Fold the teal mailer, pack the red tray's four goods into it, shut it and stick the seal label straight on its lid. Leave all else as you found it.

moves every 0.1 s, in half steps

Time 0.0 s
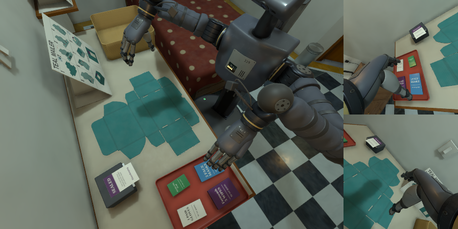C562 R474613378500600500428500431096t515488623i521606624m504606625r487607622l472604602e482606464 L543628289500600500572500569096t515512623i521394624m504394625r487393622l472396602e631614285

hold
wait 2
Re500496504 Le502496498
hold
R500502500e499492506 Le504492499
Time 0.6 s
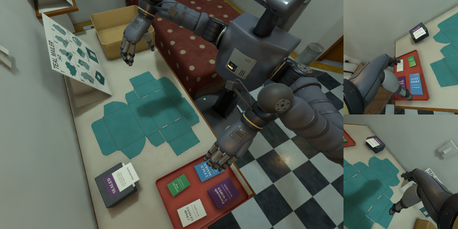C562 R474613378500600500428500431096t515488623i521606624m504606625r487607622l472604602e482605464 L543628289500600500572500569096t515512623i521394624m504394625r487393622l472396602e631614285

Re499490508 L500502500e506490497
Re499486510 Le506486497
Re499484510 Le506486497
Re499484510 Le508484497
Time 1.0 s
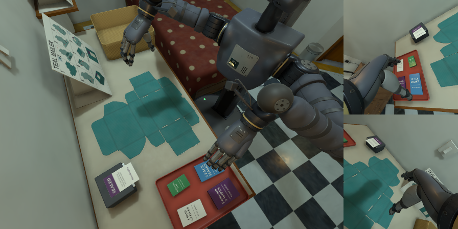C562 R474613378500600500428500431096t515488623i521606624m504606625r487607622l472604602e481602466 L543628289500600500572500569096t515512623i521394624m504394625r487393622l472396602e633611284

Re499482512 Le508482497
Re499480512 L502502500e508482497
Re499478512 Le508480497
Re501478512 Le508480497
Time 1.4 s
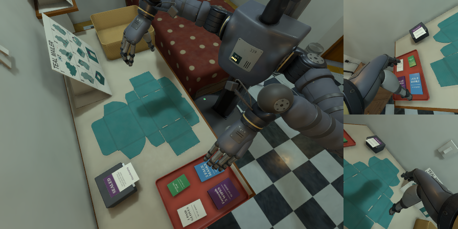C562 R474613378500600500428500431096t515488623i521606624m504606625r487607622l472604602e481598468 L544628289500600500572500569096t515512623i521394624m504394625r487393622l472396602e634607284

Re501478512 Le508478499
Re501478510 Le506480499
Re501478510 Le506480499
Re501480510 Le506482499
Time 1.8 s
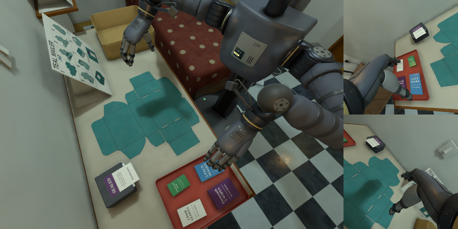C562 R474613378500600500428500431096t515488623i521606624m504606625r487607622l472604602e481593470 L544628289500600500572500569096t515512623i521394624m504394625r487393622l472396602e636602283

Re499480508 Le504482499
Re501476510 Le506478499
Re501476510 Le506478499
Re501476508 L500500500e504480500
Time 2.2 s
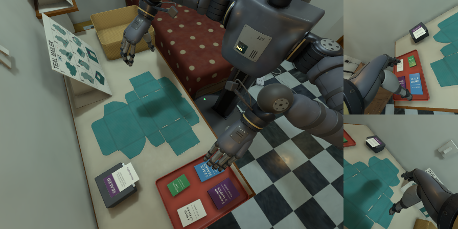C562 R474613378500600500428500431096t515488623i521606624m504606625r487607622l472604602e481588472 L543628289500600500572500569096t515512623i521394624m504394625r487393622l472396602e637598283

Re501476508 Le504480500
Re501478508 Le504480500
Re499478508 Le506482501
Re501474508 Le504478500
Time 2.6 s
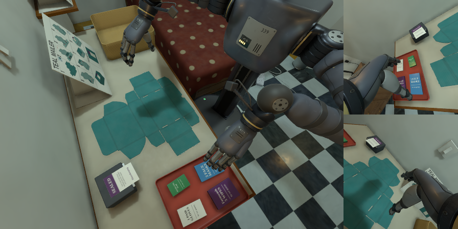C562 R474613378500600500428500431096t515488623i521606624m504606625r487607622l472604602e481583474 L543628289500600500572500569096t515512623i521394624m504394625r487393622l472396602e638594283

Re501474506 Le504476500
Re501478506 Le502480502
Re501476506 L500498500e502478502
R500498500e501472506 Le502478502
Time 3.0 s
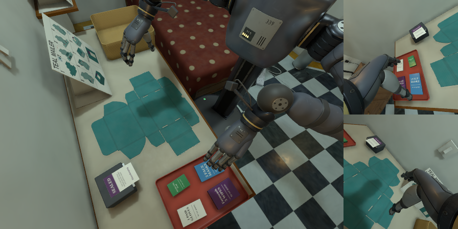C562 R474613378500600500428500431096t515488623i521606624m504606625r487607622l472604602e481578475 L543628289500600500572500569096t515512623i521394624m504394625r487393622l472396602e639589283

Re501470506 Le506474501
Re501476504 Le502480502
Re500482502 Le502484500
Re500486502 Le502488500
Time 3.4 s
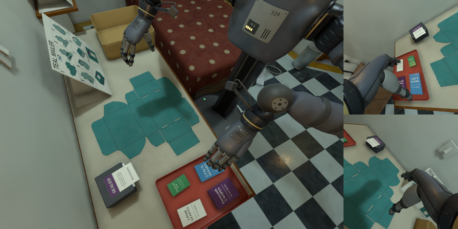C562 R474613378500600500428500431096t515488623i521606624m504606625r487607622l472604602e482573476 L544628289500600500572500569096t515512623i521394624m504394625r487393622l472396602e639585284

hold
Re500490502 Le500492500
Re500492500 L502498500e500492500
R500496500 L500496500
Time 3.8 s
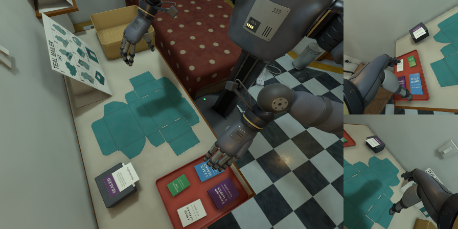C562 R474613378500600500428500431096t515488623i521606624m504606625r487607622l472604602e482571476 L544628289500600500572500569096t515512623i521394624m504394625r487393622l472396602e639583284

hold
hold
hold
B500500494
B501500479
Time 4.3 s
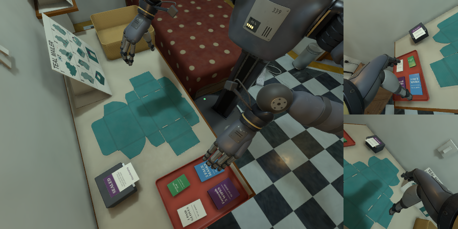C562 R474612380500600500427500431096t515488623i521606624m504606625r487607622l472604602e482571476 L542628290500600500573500569096t515512623i521394624m504394625r487393622l472396602e639583284

R500500502 B502500460
R497500506 L496500503 B503500447
B503500442
B503500446
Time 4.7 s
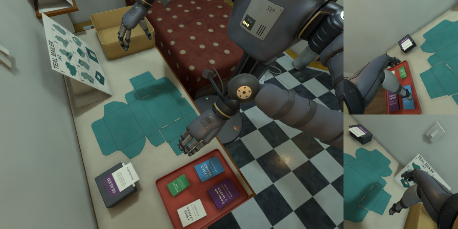C562 R468613401500600500418500443096t515488623i521606624m504606625r487607622l472604602e491571494 L522628302500600500582500557096t515512623i521394624m504394625r487393622l472396602e619583280

L502498500 B502500459
B501500479
R503498494 L504500497
L505500495
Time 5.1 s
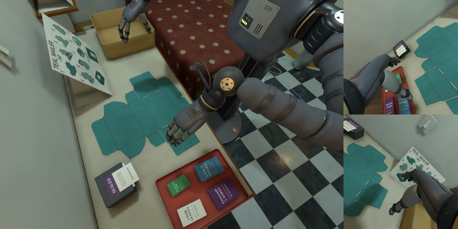C562 R467612409500600500414500448096t515488623i521606624m504606625r487607622l472604602e497571502 L515628307500600500585500552096t515512623i521394624m504394625r487393622l472396602e607583280

R500500496
hold
hold
hold
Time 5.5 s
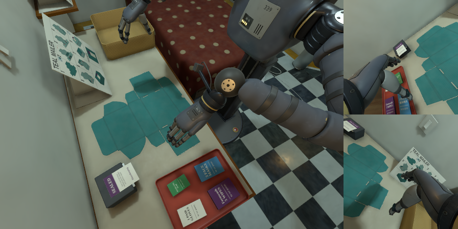C562 R467613408500600500415500448096t515488623i521606624m504606625r487607622l472604602e496571502 L515628306500600500585500552096t515512623i521394624m504394625r487393622l472396602e608583280

hold
hold
Lm500503500
Li498500500m500520498r500513502l500503502
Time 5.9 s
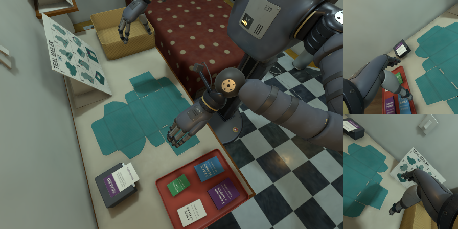C562 R467613408500600500415500448096t515488623i521606624m504606625r487607622l472604602e496571502 L516628306500600500585500552096t515512623i521394624m504396625r487394622l472396602e608583280

Li496500500m500547483r500540494l502524507
Li495500500m502555459r502561468l506556494
Lm502538454r503550450l507560465
Li498500500m502515468r502524457l504537454
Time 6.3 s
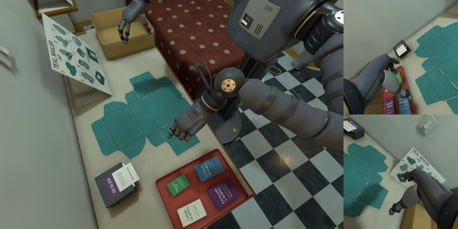C562 R467613408500600500415500448096t515488623i521606624m504606625r487607622l472604602e496571502 L516628306500600500585500552072t515512623i516396624m506455581r490459582l478460584e608583280

Lr501505479l501509465
hold
Lm500500499r500499495l501499495
Rm500497500
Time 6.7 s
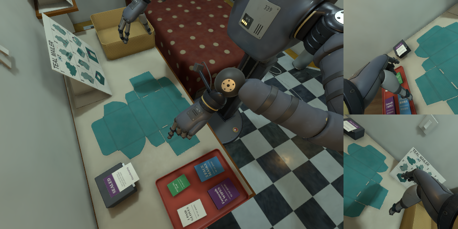C562 R467613408500600500415500448096t515488623i521606624m504606625r487607622l472604602e496571502 L516628306500600500585500552072t515512623i515394624m506457575r490460568l479461560e608583280

Ri498500500m500480498r500487501l500497502 Lr500500498
Ri496500500m500453483r500460494l502476507 Lr500500499
Ri495500500m502445459r502439468l506444494 Lr500500499
Rm503462454r503450451l507440465
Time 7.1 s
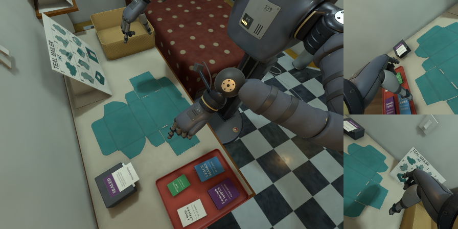C562 R467613408500600500415500448075t515488623i517605624m505550596r488551603l476560605e496571502 L516628306500600500585500552072t515512623i515394624m506457574r490460567l479461560e608583280

Ri498500500m502485468r502476457l504463454
Rr501495479l501492468
Rl500501486
Rt500501500i500498500m500500499r500501495l501501494 Lt500498500i500501500
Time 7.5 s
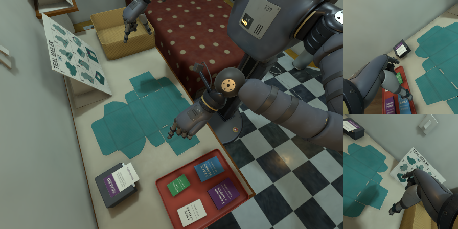C562 R467613408500600500415500448072t515488623i515605624m506543575r490539571l478539562e496571502 L516628306500600500585500552072t515512623i515395624m506457574r490460567l479461560e608583280

R495516491498486500500t500505502i500495502m500500499r500501495 L492510503500512502500t500495502i500505502r500500499
R485540476496470501500 L481524504500528504500t500497501i500504501
R478558467496456501500t500507502i500493502 L473540507501544504500t500492502i500509502
R475568461494448501500t500514503i500485503m500500498r500500498l500500498 L465546508501552506500t500498500i500502500
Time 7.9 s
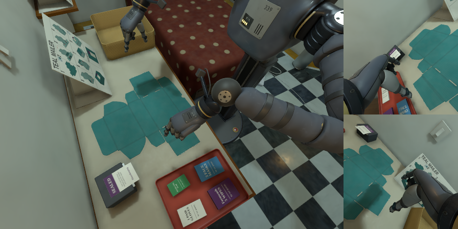C562 R464621403500600498430498429061t515495625i516598626m506543574r490540566l479539559e496573501 L511634307498600501595502530061t515505625i515402626m506457574r490460566l479461560e609585280

R473572458492444503500t500504500i500496500m500500501r500500499l500500501 L463550507501556508500t500496500i500505500
R473572458492442503500t500502499i500499499m500500501r500500501l500500501 L463550507501556508500t500496499i500504499
R473570458492444503500t500503497i500498495r500500501 L465550510503556508500t500491499i500505500
R473572458492444503500t500506496i500498499 L463548509503558508500t500494499i500506498
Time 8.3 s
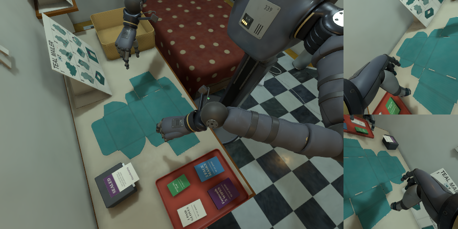C562 R458637394501600493464493407050t515502624i516590624m506543574r490540566l479539560e493579496 L503644309493600504599507490051t515498624i516407625m506457574r490460566l479461560e607589281

R473572458494444503500t500509491i500495495 L463550507501558508500t500495497i500506495
R471572458492444503500i499495492 L461552507501556510500t500494492i500508490
R473572460492446503500t499503494e481554427 L463558505501554508500t500490485
R474574463493450505500t500505491i500496492e486554422 L465562506501552508500t500492488i499504492
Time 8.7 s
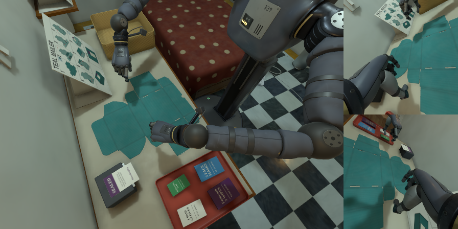C562 R453652385503599488504488401039t515510615i515584616m506543574r490540566l479539560e488590482 L495656311491599508586512451036t516488613i516417615m506457574r490460566l479461560e598597285

R478576467493456505500t500505491i500496492 L471566506501546508500t500495492i500504493
R481580475494462503500t501506493i501495493 L479570503499538506500t500496496i500504493
R486578484496474501500i501495495 L488568501500526504500t500498498i500503497
R491574493498484502500t500505500i501495499m500500499r500500499l500500499 L494560499500514502500t501493499i501506499m500500498r500500499l500500499
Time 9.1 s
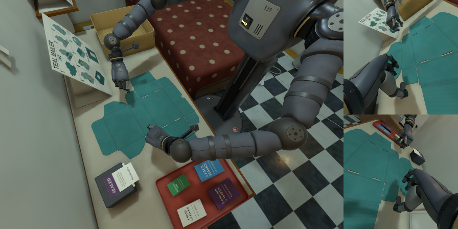C562 R449669380505599485527484405029t516517607i516577608m506543574r490540566l479539560e488602465 L490671311489599511572516432029t516484607i516422608m506457574r490460566l479461559e588608294

R496560500500492502500t500501499i500500499 L498548498500506502500t500499500i500501500m500500499r500499500l500499500e483518520
R498544502i500500499m500501500r500501500l501500500 L502536498t501494499i501505498m500500498r500500499l500500499
R498526502m500500501r500500501l500500501 L502520498t500502499i500499499m500500501r500500501l500500501
R500510502
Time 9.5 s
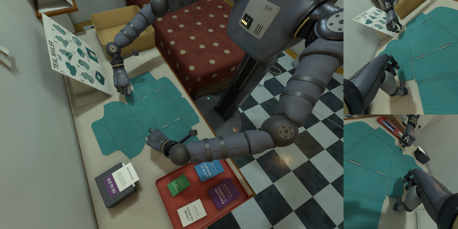C562 R449677380505599485530484406028t516518606i516577607m506544574r490540566l479539560e490607459 L491677311489599511570516431024t516480606i516425607m506457573r490460566l479461559e585611297

hold
hold
R500512502 L500512504
R500524502 L497524506
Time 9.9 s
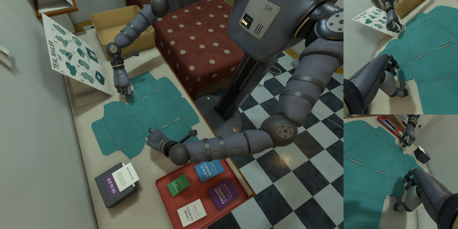C562 R449679380505599485530485406028t516518606i516577607m506543575r490540567l478539560e490608459 L491679312489599511571516431027t516482606i516424607m506457574r490460566l479461560e585611298

R502532500 L497532506
R500530500 L498528504
R502526500 L501526504
R502522502 L502524502
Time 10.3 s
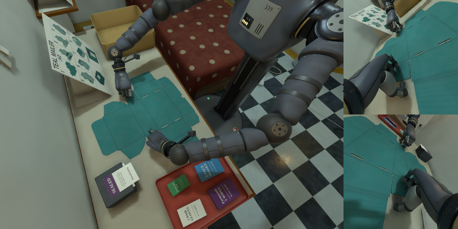C562 R449683380504599485530485406027t515518606i516577607m506543575r490540567l478539560e491611456 L490683312488599511571516431026t515482606i516424607m506457574r490460566l479461560e583614300

R500522500 L502524502
Rt501498501 L500524502t501502501
Lt502502501
Rt501497501 Lt502503501
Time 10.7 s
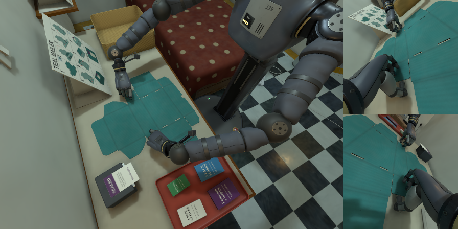C562 R449683380504599486530485406027t516519606i516577607m506543575r490540567l478539560e491611455 L490683312488599510571515431026t515482606i516424607m506457574r490460566l479461560e583614301

hold
R500516500t501497501 L500518502t503503501
R502512498e500498504 L500512502
R503508494t501497501 L497510506
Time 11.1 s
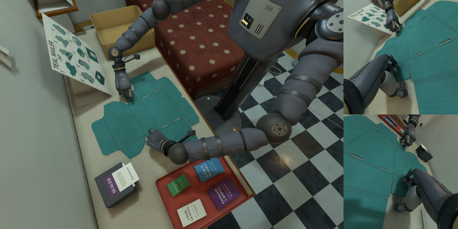C562 R449683380504599486530486406028t516517606i516577607m506543575r490540567l478539560e491610456 L490683312489599510571515431028t516483607i516424607m506457574r490460566l479461560e583614300

R505508493 L495510509
R509508489t501498501 L494510513
R510506487 L494508515
R507498491t502500500 L497500512
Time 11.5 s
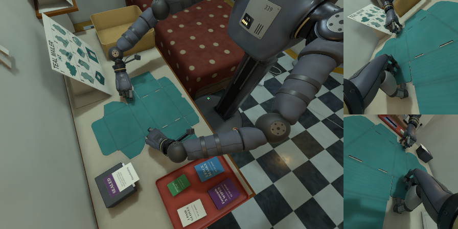C562 R450682378504599486530486406031t516514608i516577607m506543575r490540567l478539560e491610456 L489682314489599510571515431030t516485607i516424607m506457574r490460566l479461560e582614301

R505488495t502501500 L497490508t502499500
R505478493t502502499 L497480508
R507472491496500500500t501503499 L497472510502500502500t501497499
R510470487494500497500t501504498 L494470513503500504500
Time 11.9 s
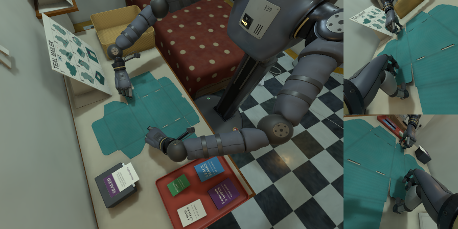C562 R450679378504599485530484406032t516514608i516577607m506543575r490540567l478539560e490608458 L489679314489599511570516431031t517486608i516424607m506457574r490460566l479461560e583613299

R510472485494500497500t501505498 L492472515505500505500t501496498
R510474483492500497500t501505497 L490474517505500505500t500495498e503490492
R512478481490500497500t500506497 L490476519507500505500t500495497
R513480477490500497500 L487478523507500507500t500495497
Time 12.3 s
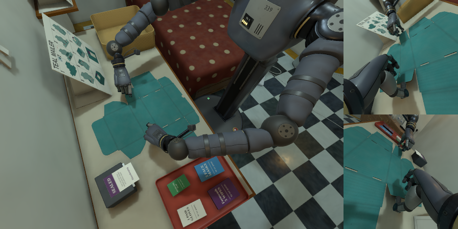C562 R451672376506598480529479407028t517517606i516577607m506543575r490540567l478539560e489607461 L488672316485598514570521431028t517484607i516424607m506457574r490460566l479461560e585611297

R515484476491500495500 L487482525507500507500t499495498
R513488475491500495500 L487488523507500507500
R513494477492500497500 L485494520507500505500
R513494475494500497500t499500500 L483494522506500503500t499500500
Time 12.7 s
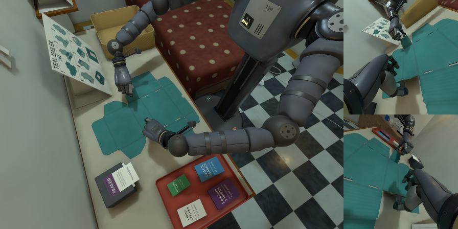C562 R454668372507597475529474408025t517521605i516577607m506543575r490540567l478539560e490607462 L486668320481596518569526433024t517479605i516424607m506457574r490460566l479461560e585611297

R513496473t499499500e499496494 L483496524504500502500t499501500
R514504471492498497500t499498501e501504488 L481504526505500505500t499502501
R514512467486498496500t499497501 L478514528509500509500
R514520467485500494500 L478522528511500511500t499503501
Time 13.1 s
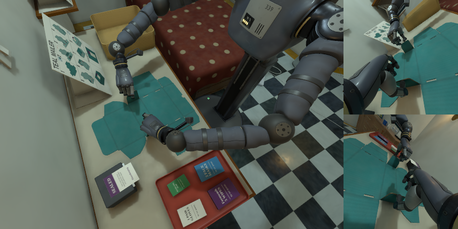C562 R457666367509594469529467410025t517521605i516577607m506543575r490540567l478539560e490607461 L482668326476595522568533434026t516481606i516424607m506457574r490460566l479461560e584613299

R514526467485500494500t498495502 L476514527515500512500t499502501
R516512466481500494500 L478506530515500512500t499502500
R520504472481500494500 L484504530512500514500
R523508475481500494500 L486508531512500516500t500501500
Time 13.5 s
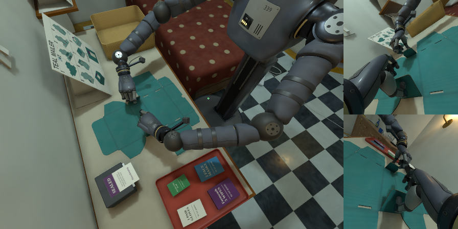C562 R461669360514589457527455415029t515516607i516577607m506543575r490540567l478539560e493614457 L477669332468589531564545438028t515483607i516424607m506457574r490460566l479461560e582619305

R519514474481500494500 L486516529514500516500
R515522474481500494500t501500500 L485522526514500514500t501500500
R513524477481500494500 L487526523514500514500
R512526483480500496500t501501499 L490526519514500516500
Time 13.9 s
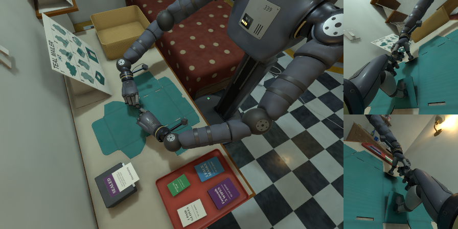C562 R464674354518581445524442422029t516516607i516577607m506543575r490540567l478539560e497621452 L474674338459581541558558443028t516483607i516424607m506457574r490460566l479461560e580625313

R510526487480500496500 L494526513514500514500
R505518493488500497500 L497518508509500509500
hold
R503514494
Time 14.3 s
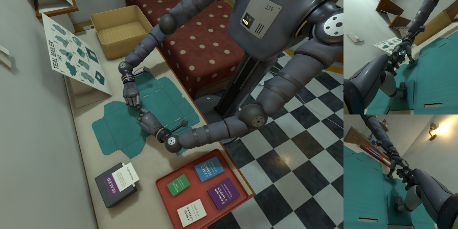C562 R465675353519577439524437426028t515517606i516577607m506543575r490540567l478539560e500623447 L474675339454577544555564446028t515483607i516424607m506457574r490460566l479461560e578628317

R503514494498500498500t502500500 Lt502499500
hold
hold
R496486503514498502500 L498502502499500496500
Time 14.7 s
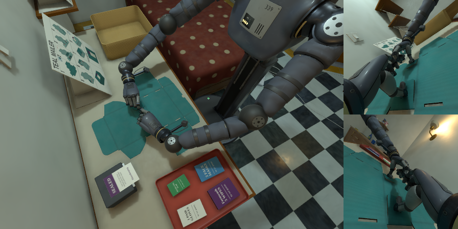C562 R465675353518578441524438425028t515517606i516577607m506543575r490540567l478539560e500623447 L474675339455578543555563445027t515483607i516424607m506457574r490460566l479461560e578628317

R490458513527500507500 L500490498493500491500t502500499e509488475
R476430531535502510500 L503472490489500489500e513474459
R478422550537504511500 L510456485486500486500e514464449
R500436564531516508500t499500500 L514452482486500484500e514458449
